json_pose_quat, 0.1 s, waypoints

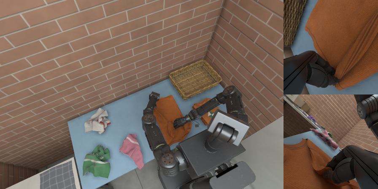R 334 -35 29, 5 47 -88, 9 88 47, 0, tips 13 32 105, 18 43 106, 3 41 107, -10 38 103, -23 40 92. L 642 30 22, 33 47 -82, -16 88 44, 0, tips 13 -31 106, 19 -44 106, 5 -43 107, -11 -38 102, -24 -40 92. Base. Camera -13 329 1328, 50 -16 -85, -41 -91 -7
{"right": {"position": [0.334, -0.035, 0.029], "rotation": [0.013, 0.051, 0.969, 0.241], "gripper": 0.000, "thumb": [0.013, 0.032, 0.105], "index": [0.018, 0.043, 0.106], "middle": [0.003, 0.041, 0.107], "ring": [-0.010, 0.038, 0.103], "little": [-0.023, 0.040, 0.092]}, "left": {"position": [0.642, 0.030, 0.022], "rotation": [0.184, -0.039, 0.953, 0.237], "gripper": 0.000, "thumb": [0.013, -0.031, 0.106], "index": [0.019, -0.044, 0.106], "middle": [0.005, -0.043, 0.107], "ring": [-0.011, -0.038, 0.102], "little": [-0.024, -0.040, 0.092]}, "base": [0.000, 0.000, 0.000]}

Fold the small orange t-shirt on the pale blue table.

{"right": {"position": [0.331, -0.020, 0.049], "rotation": [0.010, 0.052, 0.970, 0.239], "thumb": [0.018, 0.070, 0.080], "index": [0.016, 0.020, 0.093], "middle": [0.005, 0.026, 0.098]}, "left": {"position": [0.643, 0.032, 0.027], "rotation": [0.182, -0.041, 0.954, 0.234], "thumb": [0.014, -0.056, 0.095], "index": [0.016, -0.030, 0.100], "middle": [0.004, -0.034, 0.102], "little": [-0.023, -0.041, 0.092]}, "base": [0.001, 0.000, 0.000]}
